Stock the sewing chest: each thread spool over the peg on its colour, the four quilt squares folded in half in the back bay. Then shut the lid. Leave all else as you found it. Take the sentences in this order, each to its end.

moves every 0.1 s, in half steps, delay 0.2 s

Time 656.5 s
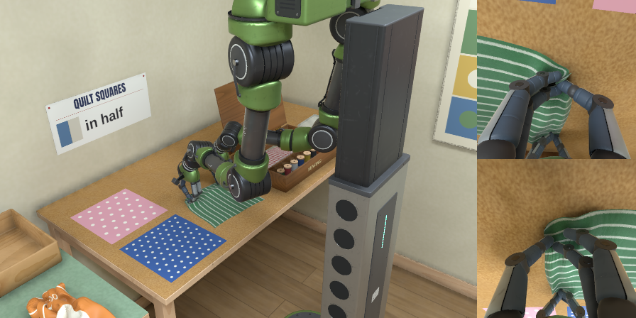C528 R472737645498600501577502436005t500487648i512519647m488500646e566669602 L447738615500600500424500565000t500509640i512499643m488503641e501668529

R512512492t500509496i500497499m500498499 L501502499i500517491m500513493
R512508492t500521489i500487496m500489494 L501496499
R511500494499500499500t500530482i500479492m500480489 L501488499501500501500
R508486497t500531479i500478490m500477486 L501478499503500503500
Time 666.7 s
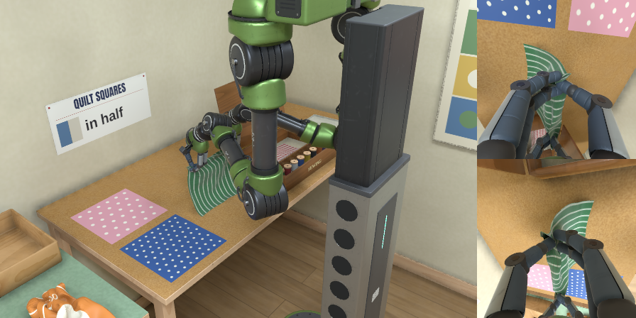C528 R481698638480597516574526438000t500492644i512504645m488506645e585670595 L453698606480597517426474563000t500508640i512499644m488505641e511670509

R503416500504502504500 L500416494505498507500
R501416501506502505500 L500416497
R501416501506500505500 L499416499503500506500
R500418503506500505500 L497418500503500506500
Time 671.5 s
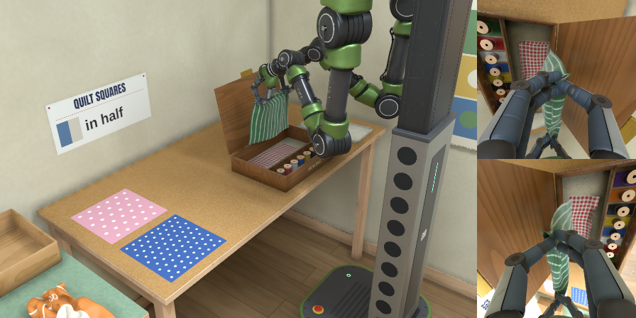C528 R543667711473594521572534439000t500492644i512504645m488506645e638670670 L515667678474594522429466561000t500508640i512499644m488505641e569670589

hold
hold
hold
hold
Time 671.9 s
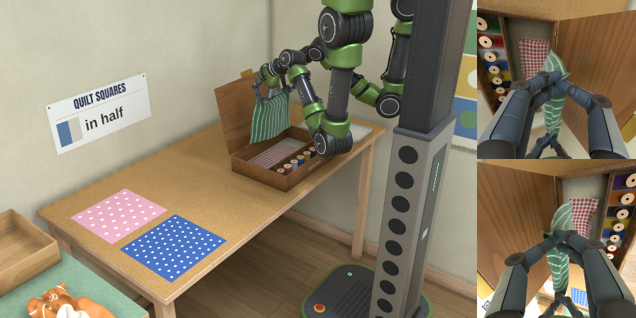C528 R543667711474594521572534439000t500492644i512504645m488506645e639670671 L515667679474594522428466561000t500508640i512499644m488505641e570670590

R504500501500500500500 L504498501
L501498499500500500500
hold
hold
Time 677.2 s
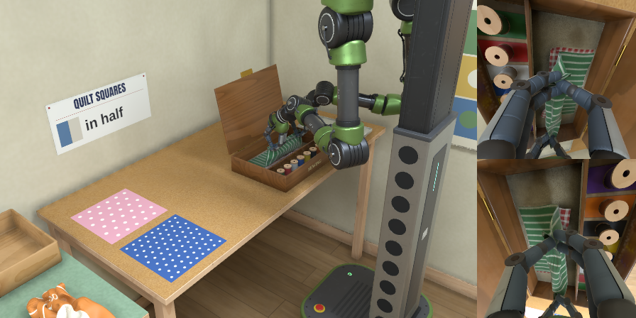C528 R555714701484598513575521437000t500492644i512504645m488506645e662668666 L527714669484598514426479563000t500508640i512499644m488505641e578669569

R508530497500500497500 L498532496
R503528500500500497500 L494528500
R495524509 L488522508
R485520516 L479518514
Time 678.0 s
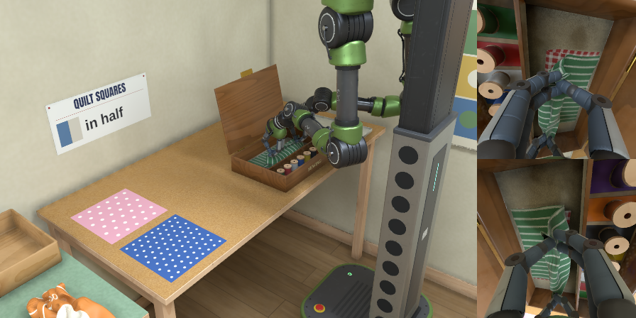C528 R554722702485598512575519437000t500492644i512504645m488506645e660669666 L525721671485598512425481563000t500508640i512499644m488505641e577669573

R477518522 L473516518
R477518522 L474516517
R480520522 L477520517
R481520521 L478522515
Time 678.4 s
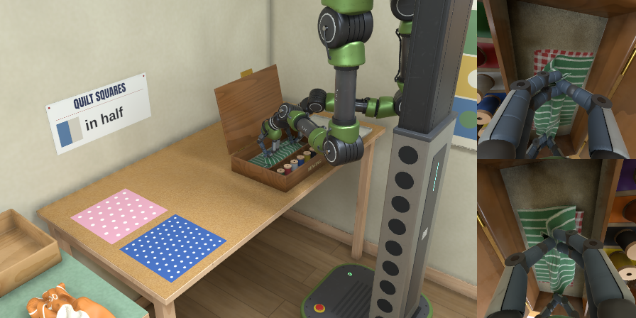C528 R550724706485598512575519437000t500492644i512504645m488506645e655669667 L520724675485598512425481563000t500508640i512499644m488505641e576670577

R483524519 L478524515
R484526518 L478526513
R487524515 L482522511
R491520510 L486518506
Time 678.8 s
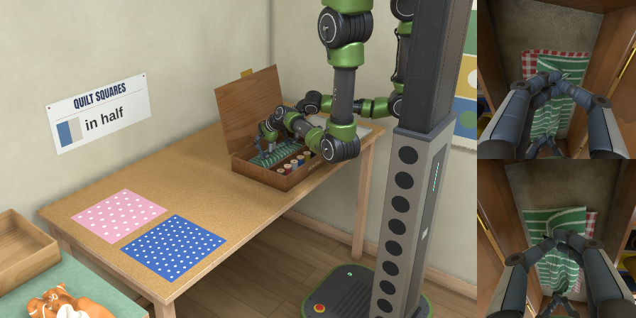C528 R546728709485598512575519437000t500492644i512504645m488506645e650670668 L517728678485598512425481563000t500508640i512499644m488505641e574670581

L493512502
hold
R503502503
hold
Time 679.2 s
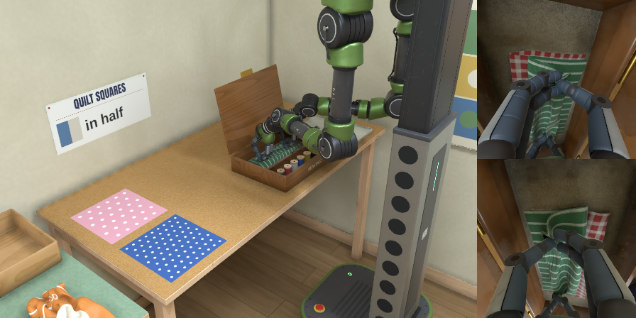C528 R544731711485598512575519437000t500492644i512504645m488506645e648670668 L514731680485598512425481563000t500508640i512499644m488505641e573670584

hold
R506496500 L501496496499500499500
R510490495500500497500 L504490493
R514482491498500496500 L509482487497500497500
R519476488497500495500 L515476484
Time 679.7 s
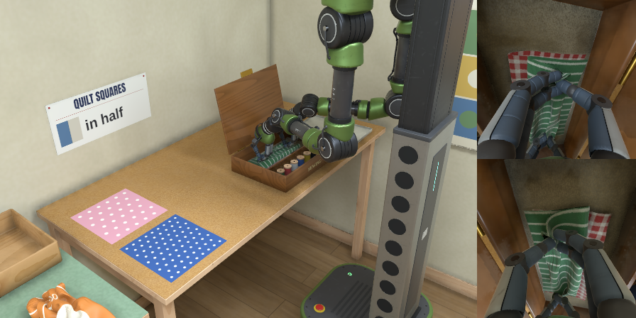C528 R544731711485598512575519437000t500492644i512504645m488506645e648670668 L514731680486598512425481563000t500508640i512499644m488505641e573670584

R522472485497500495500 L517472481496500496500
R526472483495500493500 L522472479496500496500
R527474482 L523474478494500495500
R527476482495500493500 L523476478494500495500
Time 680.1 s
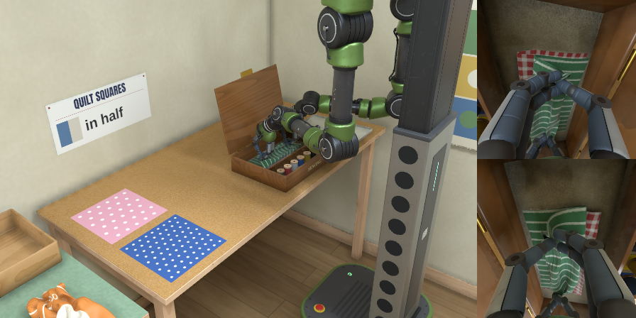C528 R546727709487599511576517437000t500492644i512504645m488506645e650670668 L517727678488599511425483564000t500508640i512499644m488505641e574670582

R529478480495502493500 L524478476494500495500
R530480479495502493500 L526480475494498495500
R531482477495500493500 L527480473494498495500
R533484476495500493500 L527484473493498493500
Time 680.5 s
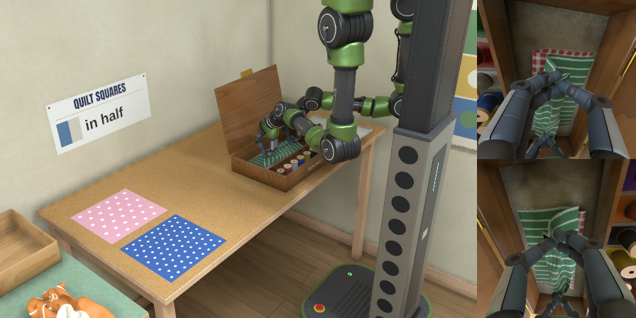C528 R550724706490599508576513436000t500492644i512504645m488506645e652670667 L520724675490599509425487564000t500508640i512499644m488505641e575670580

R531490477494500492500 L526490475493500493500
R527496479 L524498476
R523506483495500493500 L519504479496500496500
R519512488 L515510484496500496500
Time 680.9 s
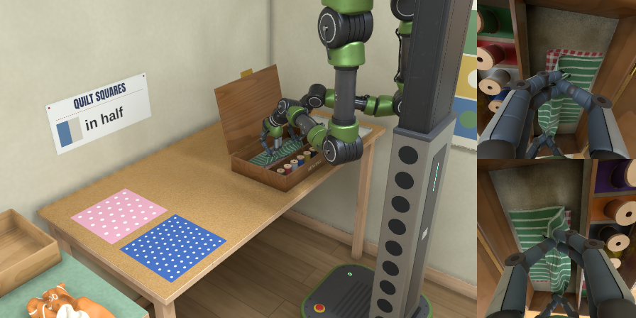C528 R554721703493600506576509436000t500492644i512504645m488506645e655669667 L524721671494600506424491564000t500508640i512499644m488505641e576670578

L509510487
L505506491
hold
hold
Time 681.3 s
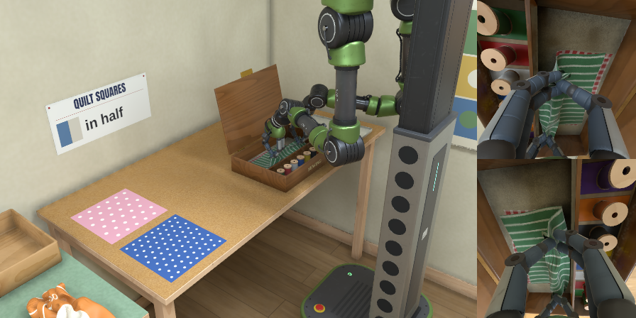C528 R557722700495600503576506436000t500492644i512504645m488506645e657669666 L527722669496600504424494565000t500508640i512499644m488505641e577670576

hold
R503492500 L500492497500498503500
R501482501501502501500 L499480499502498504500
R497468506504500504500 L494466500505500507500
R495458509507500507500 L493456502506500508500
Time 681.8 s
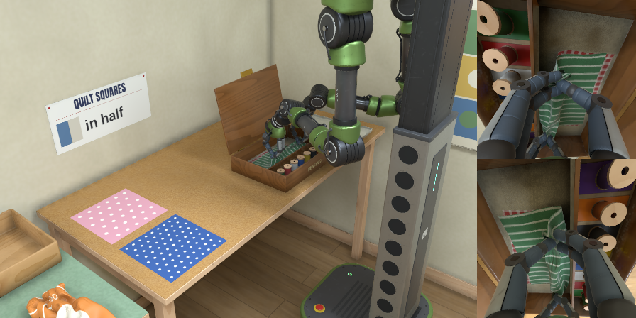C528 R557722700495600503576506436000t500492644i512504645m488506645e657669666 L527722669496600504424494565000t500508640i512499644m488505641e577670576

R492452512509500508500 L492450503505500510500
R489450512509500508500 L489448506506500511500
R488450513509500508500 L485450508506500511500
R485450516509500508500 L482452511506500508500
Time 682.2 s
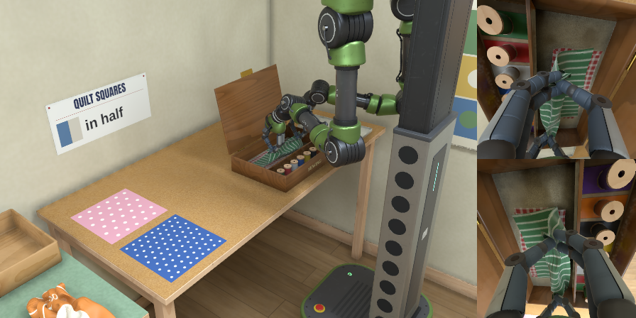C528 R555716701491599507576511436000t500492644i512504645m488506645e657669666 L526715670492599507424489564000t500508640i512499644m488505641e577669575

R481452518507502507500 L479454514506498508500
R478454521507502507500 L477454517506498508500
R477456522507502507500 L473456518506498508500
R476458524507500507500 L470456521506500508500
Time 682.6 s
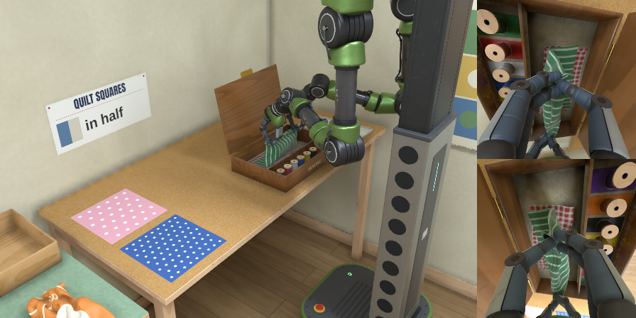C528 R552708704487599511575517436000t500492644i512504645m488506645e656669666 L523708672487599511425483564000t500508640i512499644m488505641e576670576

R474458525506500508500 L470458521506500508500
R474458525506500508500 L470458521506500508500
R474456525507500507500 L470456521506500508500
R476456524507500507500 L470456521506500508500
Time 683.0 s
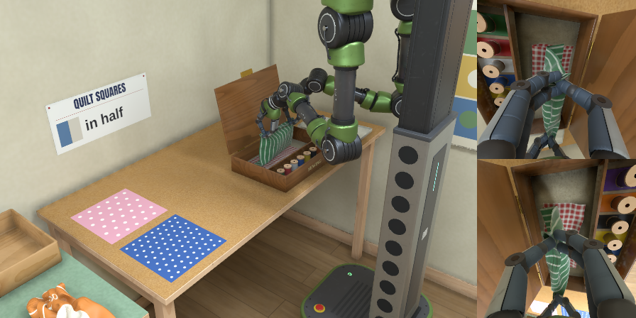C528 R548701708483598514574522437000t500492644i512504645m488506645e653670667 L519701676483598514426478563000t500508640i512499644m488505641e575670579

R476454524507500507500 L471454520506498508500
R476452524507502507500 L473452518506498508500
R476452524507502507500 L474452520505498507500
R476452524507500507500 L474454520505500507500
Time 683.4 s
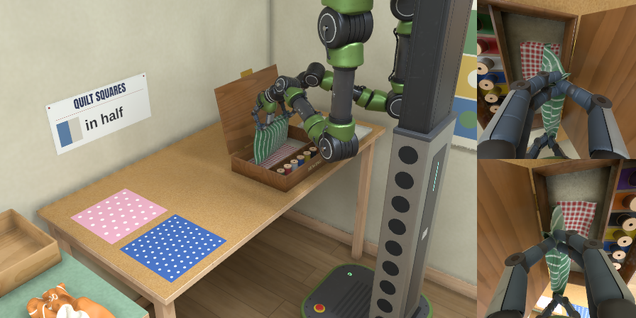C528 R543695711479596517574527438000t500492644i512504645m488506645e648670668 L514694680479596518427473562000t500508640i512499644m488505641e574670583

R474456525506500505500 L471456520505500507500
R473462527506500505500 L469462523505500507500
R469468531 L465468527
R465476533503500503500 L460476529502498504500
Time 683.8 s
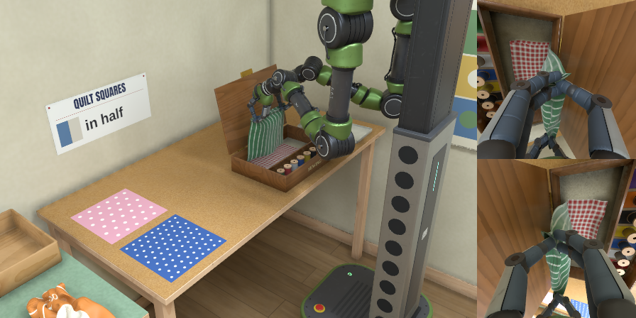C528 R539687715476595520573532439000t500492644i512504645m488506645e644670670 L510687683476595521428468561000t500508640i512499644m488505641e571670587

R474492525 L470492521
R488508513 L485508508
R506526500 L503526494
R518538489 L516540482
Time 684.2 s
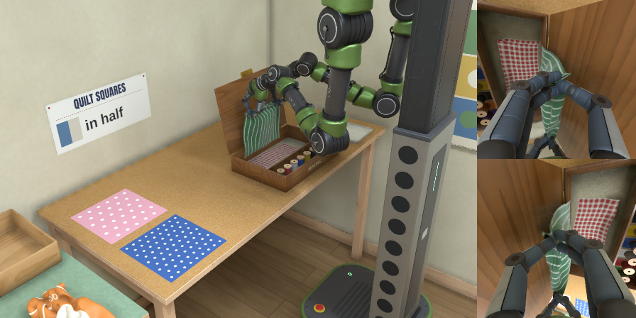C528 R534684720474594521572533440000t500492644i512504645m488506645e637670672 L505684688474594522428466561000t500508640i512499644m488505641e568670593

R526544480500502500500 L524544476
R530544479499502499500 L527544473499500499500
R531542477498502496500 L527542473497500497500
R533542476498500496500 L528542472496500496500
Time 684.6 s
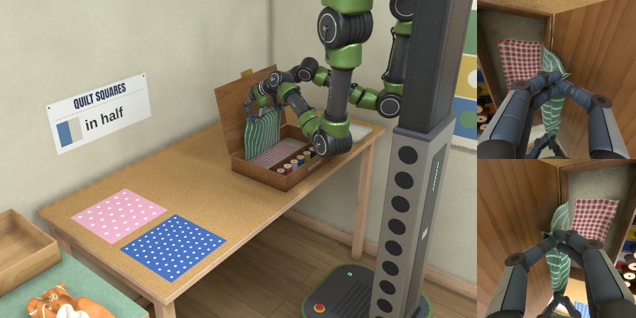C528 R536690718474594521572534439000t500492644i512504645m488506645e640670671 L507690686474594522428466561000t500508640i512499644m488505641e570670590

R534540474498500496500 L528540472
R534540474498500496500 L530540470496500496500
R534540474497500495500 L530538470
R533540476497500495500 L531538471496500496500
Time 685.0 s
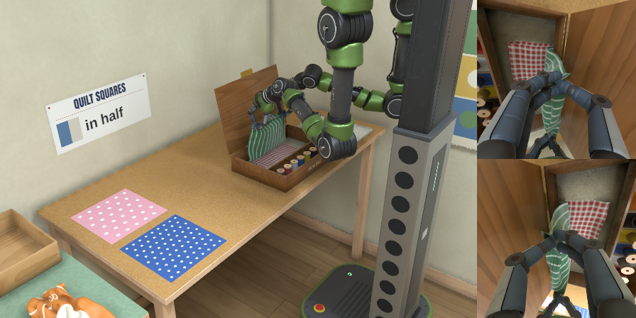C528 R540697714476595520573531439000t500492644i512504645m488506645e646670669 L511697682476595520428469561000t500508640i512499644m488505641e573670585

R533540476496500496500 L530540470496498496500
R533540476496502496500 L530540470496498496500
R534540474497502495500 L530540470496498496500
R534540474495502493500 L531538471494500495500
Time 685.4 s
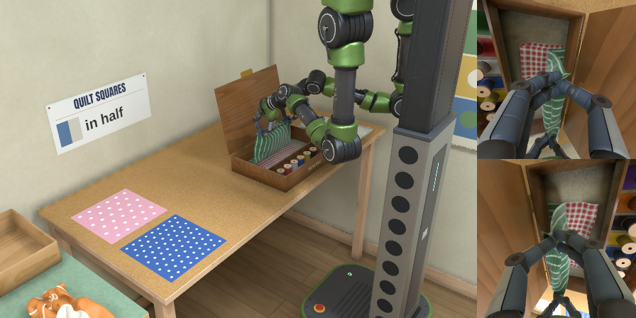C528 R545703710478596518573529438000t500492644i512504645m488506645e652670667 L516703678478596519427472562000t500508640i512499644m488505641e575670579

R536540475495500493500 L531538471494500495500
R535538473495500493500 L530538470494500495500
R535538473495500493500 L531540469493500493500
R534538474495500493500 L530540470493500493500
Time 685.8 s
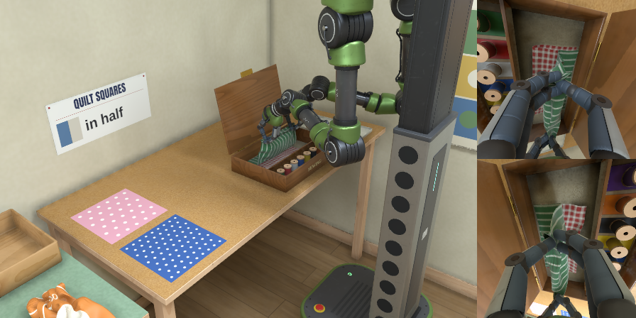C528 R550709706481597516574525437000t500492644i512504645m488506645e657669666 L521709674481597516426475563000t500508640i512499644m488505641e577669575

R531542477494500492500 L528540472493500493500
R529542480494500492500 L526542475493498493500
R523540483494500492500 L519538479493498493500
R518532489495500493500 L513532485494498495500
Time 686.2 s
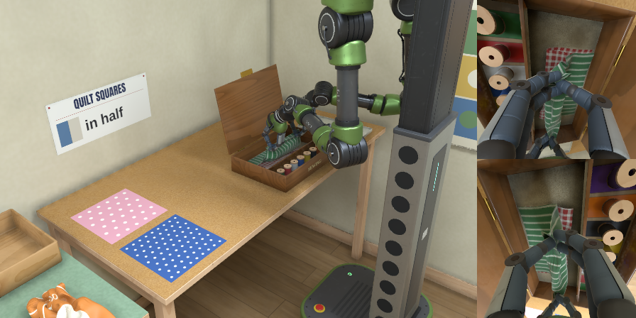C528 R555715702484598513575520437000t500492644i512504645m488506645e661669666 L526715670485598513426480564000t500508640i512499644m488505641e578669571

R511522494 L507520490
L504512493i500519490
L503506494499500499500
hold
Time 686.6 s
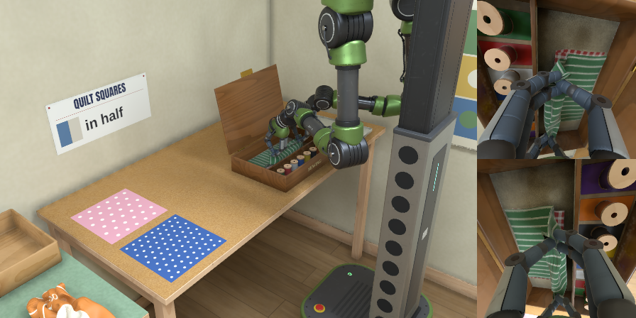C528 R557720700487599510576516437000t500492644i512504645m488506645e662668666 L528720668488599510425484564000t500508640i512499644m488505641e578669570

Lt500481490i500519489m500513493
L498500496
hold
Lm500513492
R501500501 L499500499
R497502506 L493502502
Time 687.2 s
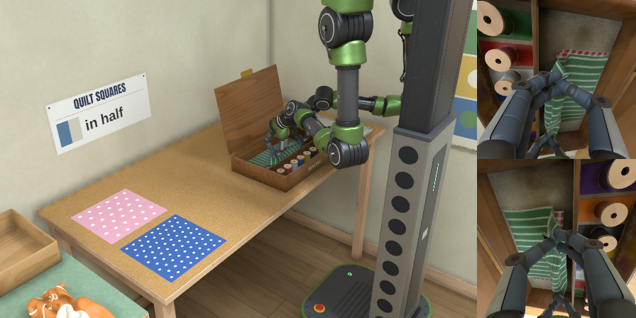C528 R557721700488599510576516437000t500492644i512504645m488506645e662668666 L528720668488599510425484564000t500508641i512499645m488505642e578669570

R491506510 L488506508
R485510516 L481510512
R480512519 L477512517
R478514521 L474516517
R477516522 L474516517
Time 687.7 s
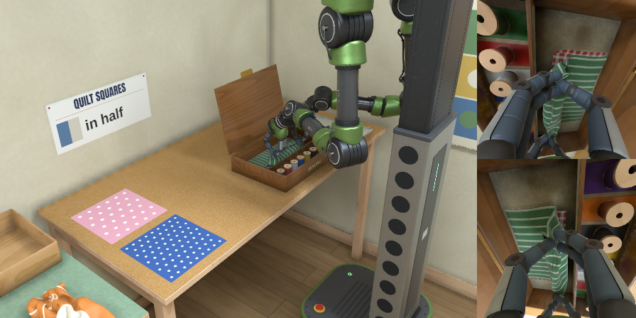C528 R556721701487599510576516437000t500492644i512504645m488506645e660669666 L527721669488599510425484564000t500508641i512499645m488505642e578669572

R478518521 L474518517
R480520519 L477520517
R483522519 L478522515
R484524518 L479522514
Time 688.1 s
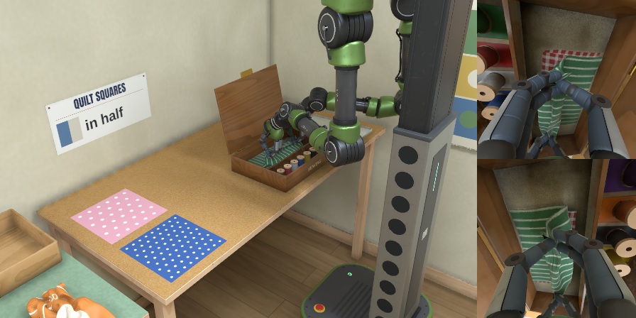C528 R552724704488599510576516437000t500492644i512504645m488506645e656669666 L523724672488599510425485564000t500508641i512499645m488505642e576670576

R484526518 L481526512
R487526515 L484526509
R491524510 L486522509
R495516509 L492518503
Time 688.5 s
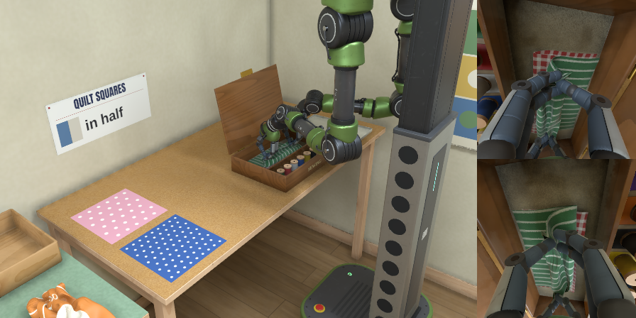C528 R548727707488599510576516437000t500492644i512504645m488506645e652670667 L520727675488599510425485564000t500508641i512499645m488505642e575670580

R499510504 L494510500
hold
hold
hold
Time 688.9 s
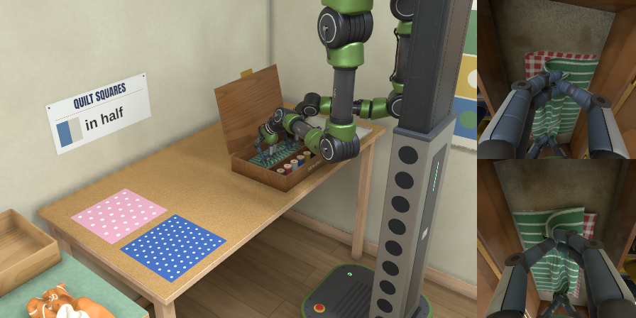C528 R547731709488599510576516437000t500492644i512504645m488506645e650670668 L518730676488599510425485564000t500508641i512499645m488505642e574670582

R501500501t500526484i500478488m500482490 L499500499
Rt500516490i500488493m500491494 Lt500489495i500509494m500503497
R500500503t500496499i500507499m500507500 L497498500t500506502i500490500m500483503
R499498504t500482502i500521501m500519502 L496498502t500518504i500481501m500470504
R499498504t500479503i500523502m500521503 L494498500t500521505i500475502m500471505
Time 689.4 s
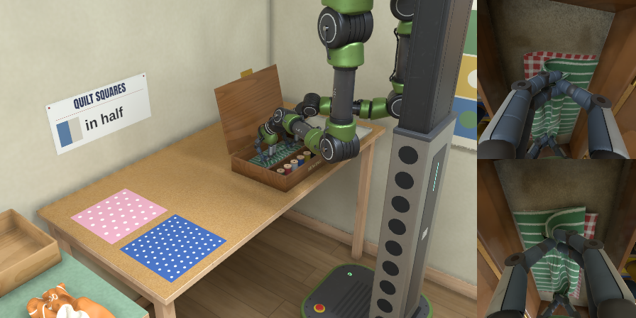C528 R547731709488599510576516437000t500492643i512504645m488507644e649670668 L518731677488599510425484564000t500508641i512499645m488504642e574670582

R496498504t500483502 L496498502t500516503i500480502m500478503
R497498503t500493500i500508500m500506500 L497498503t500506501i500489501m500491501
R497498503i500502500m500501500 L497498503i500497500m500497500
R497498503 L497498503
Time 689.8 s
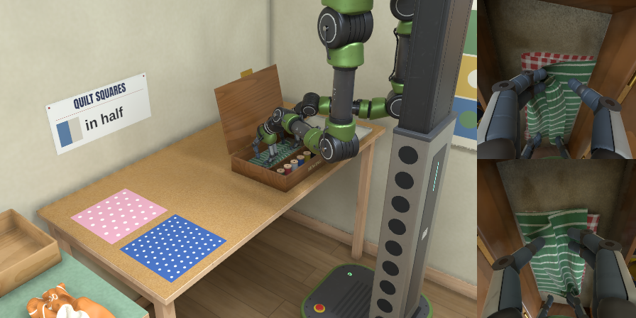C528 R546731710488599510576516436037t500472646i512526647m488526647e649670668 L517730677488599510425485564036t500528645i512475647m488474647e574670582

Rt500501500
hold
hold
hold
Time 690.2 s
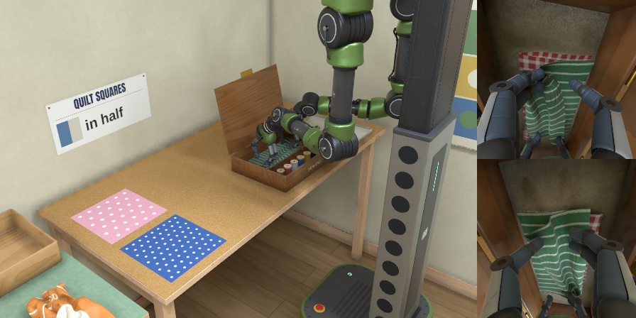C528 R546731710488599510576516436037t500472645i512527647m488526647e648670668 L516730678488599510425485564037t500528645i512474647m488473646e573670583

R500490500 L500492500
R500482500499500499500 L500484500
R500472500 L500472500
R500466500 L500464500499500499500
R501460499499500499500 L500460500
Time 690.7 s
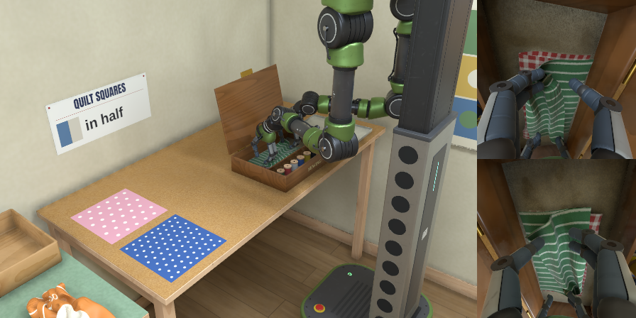C528 R545729710488599510576515436037t500473645i512527647m488526647e648670668 L516729678488599510424485564037t500528645i512474647m488473646e573670583

R501458499499500499500 L501458499497500497500
R501456499497500497500 L501456499497500497500
R501456499496500496500 L501456499496500496500
R501456499495500493500 L501456499497500495500
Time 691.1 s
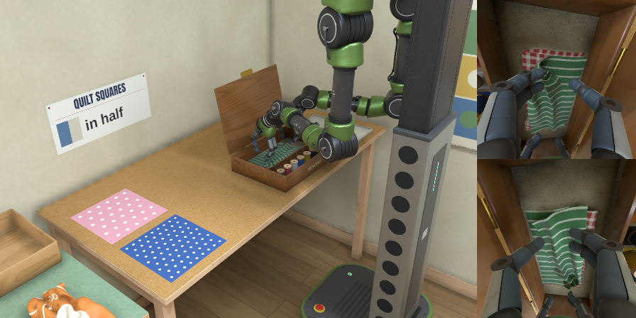C528 R545723710489599509576514436037t500473645i512527647m488526647e647670668 L516723678489599509424486564037t500528645i512474647m488473646e573670584

R503458497 L503458497495500493500
R503464497497500495500 L503462497
R504472496 L504470498497500497500
R503480497497500497500 L504482498
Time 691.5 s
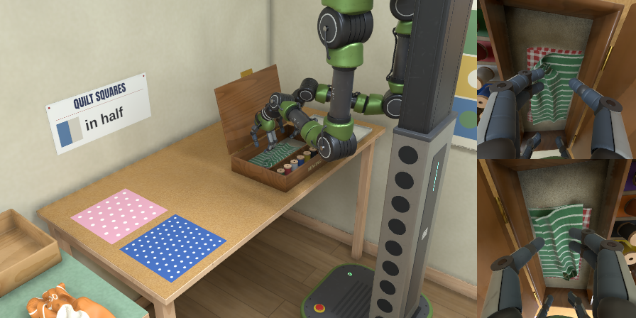C528 R545716710492599507576511436037t500473645i512527647m488526647e646670669 L516716678492599507424490564037t500528645i512474647m488473646e573670585

L504490498499500499500
hold
hold
hold
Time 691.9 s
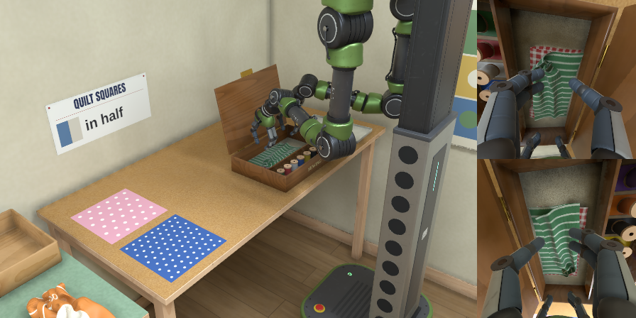C528 R546713710493600505576509436037t500473645i512527647m488526647e645670669 L517713677493600506424491564037t500528645i512474647m488473646e572670586

Lt500499500
Lt500493502i500503502m500503502
Lt500471502i500507506m500507506
Lt500451495i500511508m500511508
Lt500441482i500514506m500514506
Lt500457481i500513503m500513503
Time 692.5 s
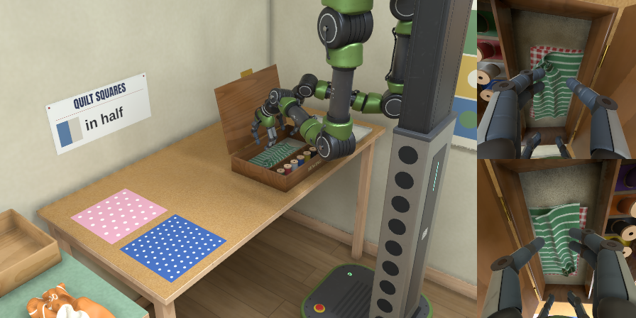C528 R546713710493600505576508436037t500473645i512527647m488526647e644670669 L517713677493600505424491564027t500519648i512475649m488475649e572670586

Lt500477487i500510500
Li500505499m500506500
Lt500489492i500513495m500513495
Lt500499496i500517485m500518484
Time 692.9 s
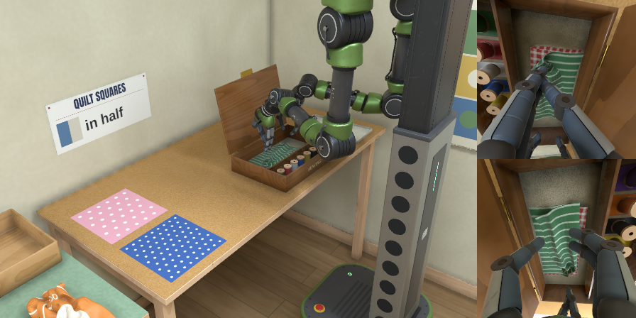C528 R546713710493600505576508436037t500473645i512527647m488526647e644670669 L517713677493600505424491564000t500479644i512477657m488477657e572670586

Lt500515501i500517466m500518466
Lt500519502i500512459m500512458
Lt500519503i500504464m500504464
Lt500516505i500498482m500497482
